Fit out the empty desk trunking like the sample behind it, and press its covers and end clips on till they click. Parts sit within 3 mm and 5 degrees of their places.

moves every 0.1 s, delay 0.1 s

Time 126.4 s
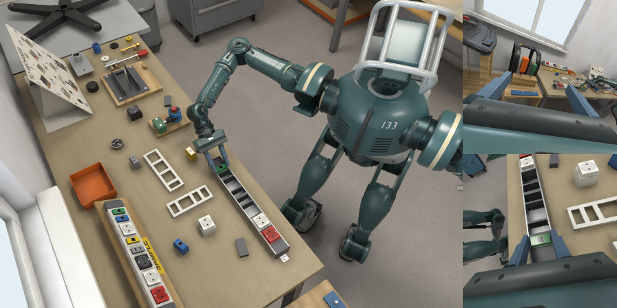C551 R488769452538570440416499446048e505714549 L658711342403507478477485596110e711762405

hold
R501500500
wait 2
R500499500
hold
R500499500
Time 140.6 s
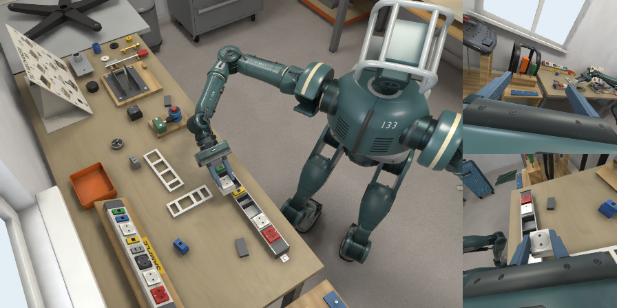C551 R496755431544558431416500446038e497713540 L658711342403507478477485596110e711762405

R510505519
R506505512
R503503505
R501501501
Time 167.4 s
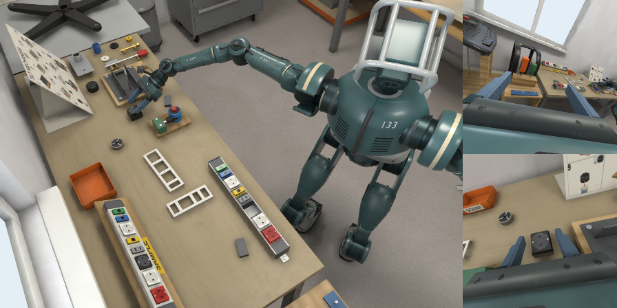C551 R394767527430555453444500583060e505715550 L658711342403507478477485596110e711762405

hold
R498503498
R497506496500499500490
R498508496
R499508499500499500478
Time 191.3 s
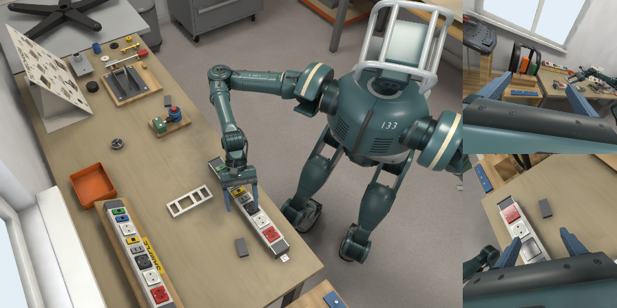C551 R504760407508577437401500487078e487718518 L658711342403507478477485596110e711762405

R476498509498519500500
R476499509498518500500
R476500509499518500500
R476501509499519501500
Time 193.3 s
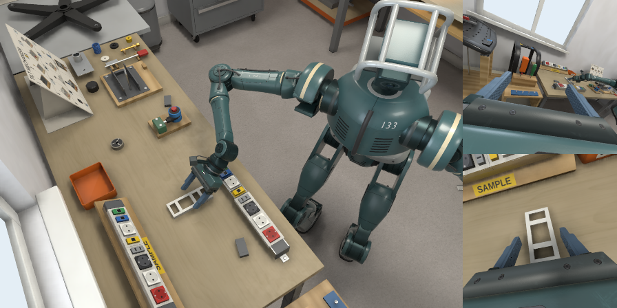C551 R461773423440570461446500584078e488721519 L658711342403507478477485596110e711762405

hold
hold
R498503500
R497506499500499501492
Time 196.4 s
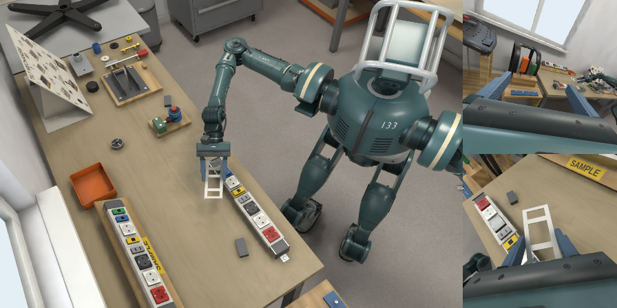C551 R485760433506569428400500492058e501710545 L658711342403507478477485596110e711762405

R516505508500480500500
R516506508500480500500
R516507508500481500500
R515508507500483500500
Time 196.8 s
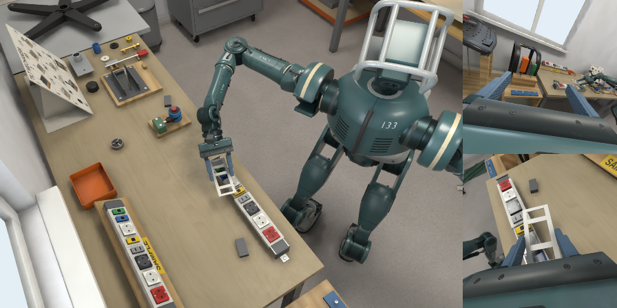C551 R492762437526569433407500463058e501711545 L658711342403507478477485596110e711762405

R512507507500486500500
R509506505500490500500
R505504503500493500500
R502502502
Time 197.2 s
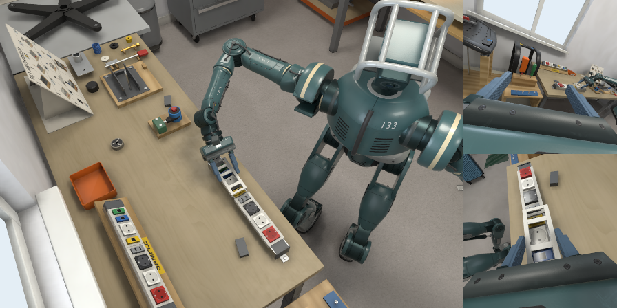C551 R496765440539569439415500447058e500712543 L658711342403507478477485596110e711762405

R501501501
hold
hold
R500502500
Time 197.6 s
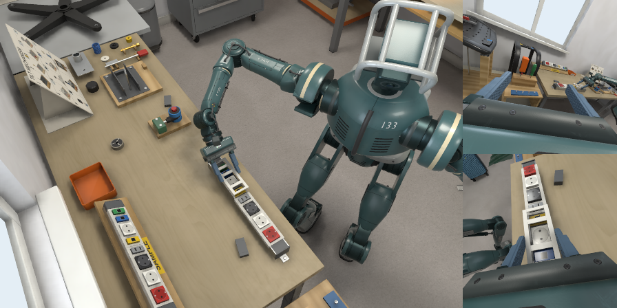C551 R497765440540569440416500445058e500712543 L658711342403507478477485596110e711762405

R500504500501500500500
R500506500
R500507500
R500507500
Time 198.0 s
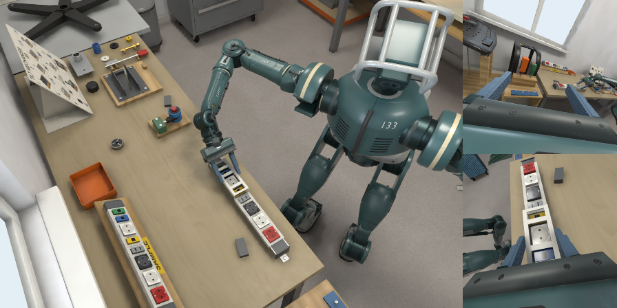C551 R497767440540570440416501445058e499712543 L658711342403507478477485596110e711762405

R500507500
R500507500
R500507500
R500506500
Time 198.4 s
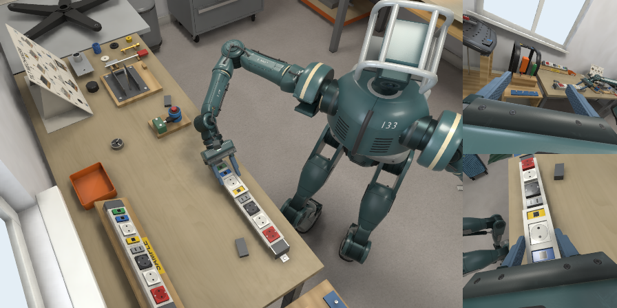C551 R497770440540570440416501445058e499712542 L658711342403507478477485596110e711762405

R500505499
hold
R500503500500500500500
hold
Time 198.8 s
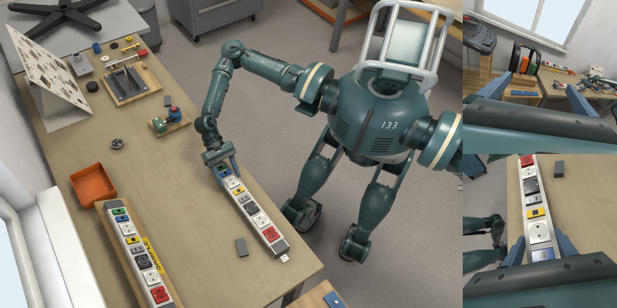C551 R497771440539570440416500445058e499712542 L658711342403507478477485596110e711762405

hold
R500505499500500500490
R501507498
R501510497
R502513497
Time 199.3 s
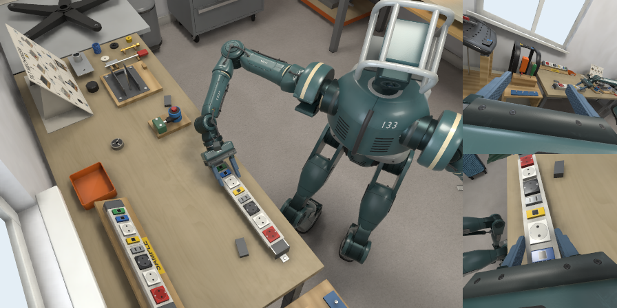C551 R497771440539570440416500445058e499712542 L658711342403507478477485596110e711762405

R502515496501500500500
R503516495
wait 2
R502512496
R501507497
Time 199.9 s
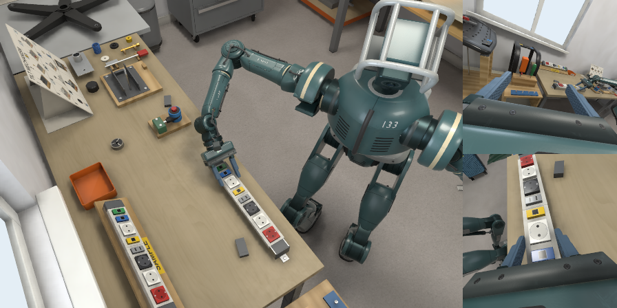C551 R497771440540569440416500445058e499712542 L659711342403507478477485596110e711762405

R501502498
R500498499
hold
hold
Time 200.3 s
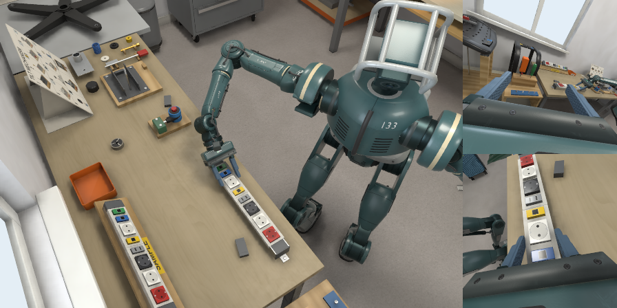C551 R497771440539570440416500445058e499712542 L658711342403507478477485596110e711762405

R500497499
hold
R500497499500500500511
R500498499
hold
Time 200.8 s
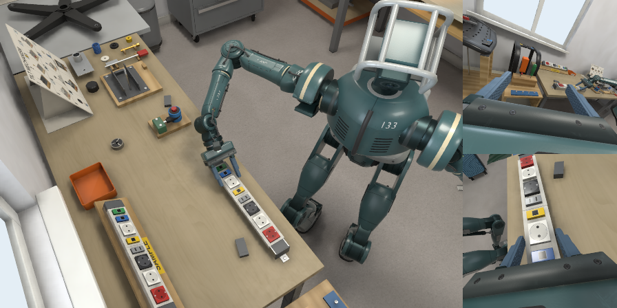C551 R497771440539569440416500445069e499712542 L658711342403507478477485596110e711762405

R500501500501500500500
R500501500
hold
R500501501
hold
R500501500500500500504
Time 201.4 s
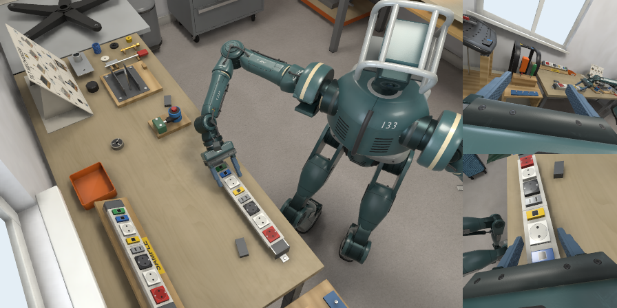C551 R497771440539570440416500445069e499712542 L658711342403507478477485596110e711762405

R500496500
R500491499500501500508
R501485496500503500500
R502482492501506500500
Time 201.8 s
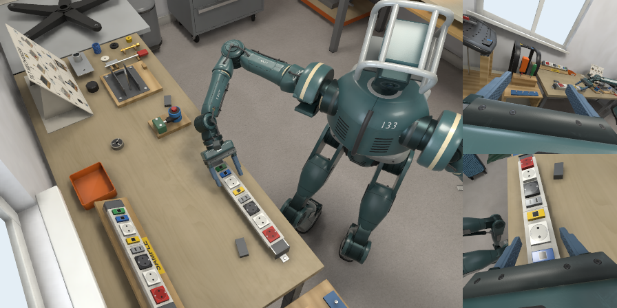C551 R497768439539570440416500446078e499712543 L658711342403507478477485596110e711762405

R502485487502511501500
R502489482502515501500
R502492479502517500500
R503494478502518500500
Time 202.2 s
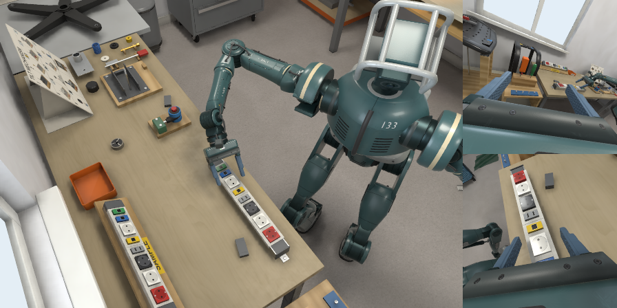C551 R498762433526572436407500463078e498712542 L658711342403507478477485596110e711762405

R503495477502519500500
R503495478502519500500
R503496479502519500500
R503497479502519500500
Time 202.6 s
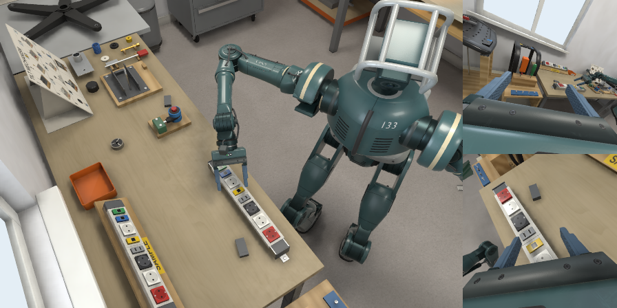C551 R499760423507574433401500490078e494714535 L658711342403507478477485596110e711762405

R502498479503519500500e485505471
R502498479503520499500e485504467
R502499479502520499500e486503465
R503500480502519499500e488505463
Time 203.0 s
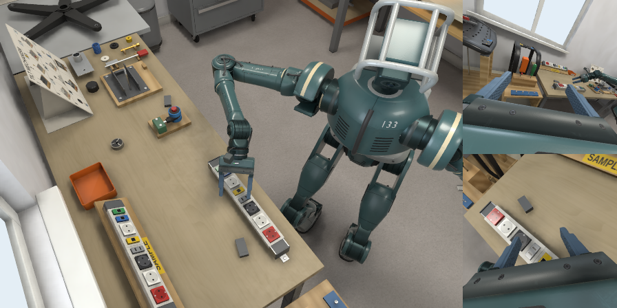C551 R500759414488577437402500519078e488717521 L658711342403507478477485596110e711762405

R503500480502519499500
R503502480502519499500
R503503480502519499500
R504503480502519499500
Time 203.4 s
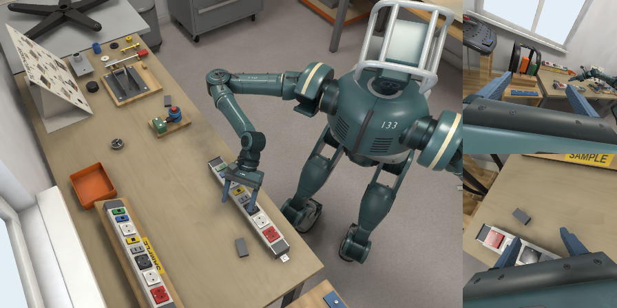C551 R502759405472578445411500546078e485719502 L658711342403507478477485596110e711762405

R504503480502519499500
R504504481502519499500
R504505481502519498500
R504506481502519498500
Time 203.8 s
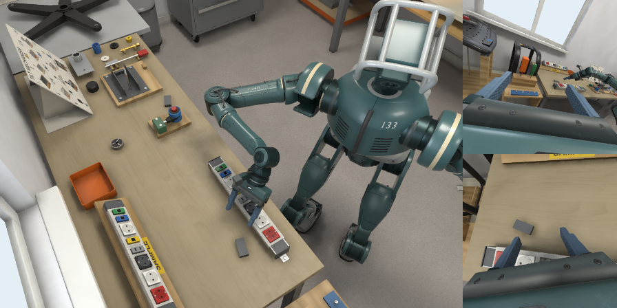C551 R504761395458581459430500572078e487722482 L658711342403507478477485596110e711762405

R504507481502519498500
R505507481501518498500
R505507481501518498500
R505508481501518499500
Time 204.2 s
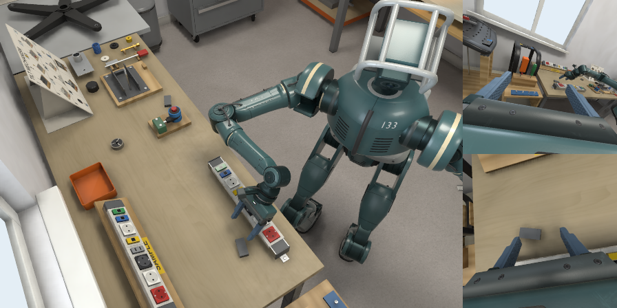C551 R506763388451583471450501587078e492724466 L658711342403507478477485596110e711762405

R504511484501516499500
R502515487501512499500
R499518491500508499500
R497519495500504499500
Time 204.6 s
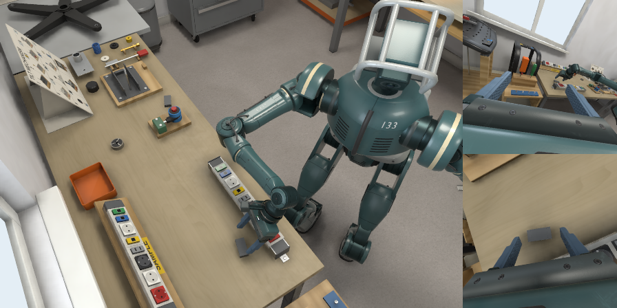C551 R508768381448584484470500596078e498727456 L658711342403507478477485596110e711762405

R497515498
R498510499
hold
R500501500
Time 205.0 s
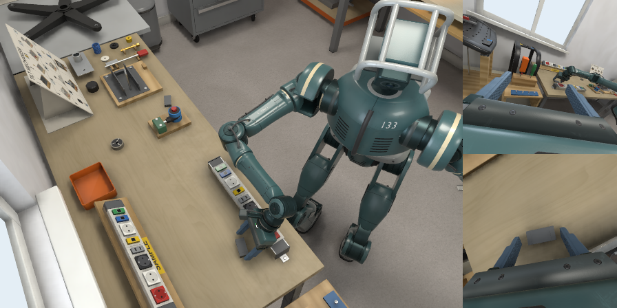C551 R506774381448584485473500596078e499729456 L658711342403507478477485596110e711762405

hold
hold
R498503501
R497505501500500500492
R497506501
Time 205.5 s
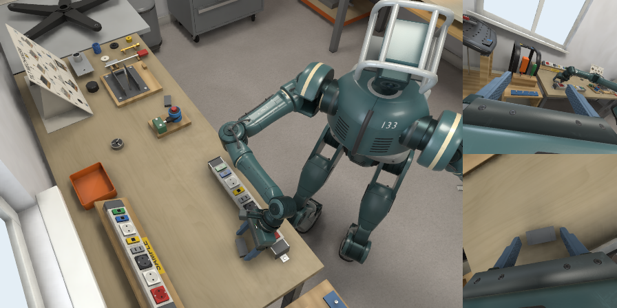C551 R506775381448584485472500596078e499730456 L658711342403507478477485596110e711762405

R498506500500500501473
R499505500
R500503500
hold
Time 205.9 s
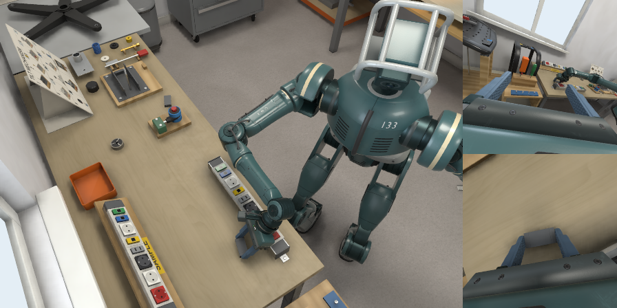C551 R505777381447584485472500596058e499730456 L658711342403507478477485596110e711762405

hold
R500501500500500499493
R500499500
R501494500500498500500
R502489499500496500500
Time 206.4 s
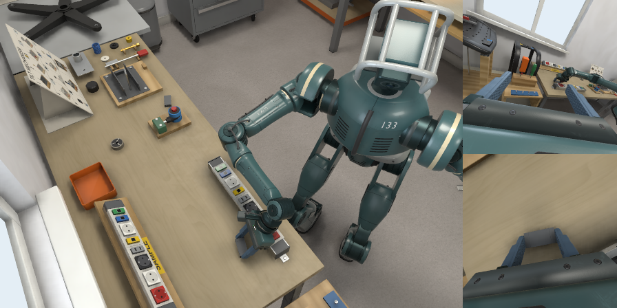C551 R505776381448584484471500596058e498730457 L658711342403507478477485596110e711762405

R504486499500493500500
R505485499500489500500
R507486498500485500500
R509489497500482500500e493490509
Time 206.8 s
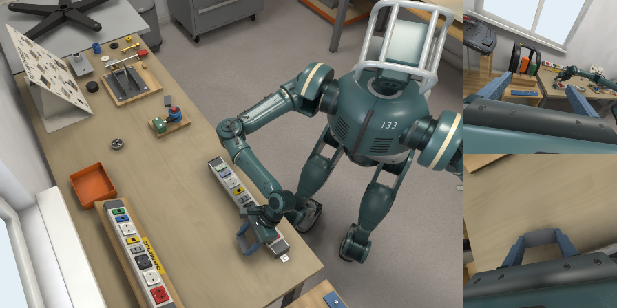C551 R508770380451584476456500590058e496727459 L658711342403507478477485596110e711762405

R510490497500481500500
R510491497499481499500
R510491497499481500500
R511491498500481500500
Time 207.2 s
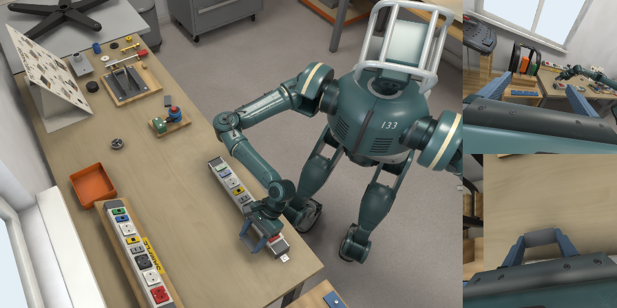C551 R512766379460584463432500574058e493724464 L658711342403507478477485596110e711762405

R511491498500481500500
R511492498500481500500
R511493498500481500500
R511494498500481500500
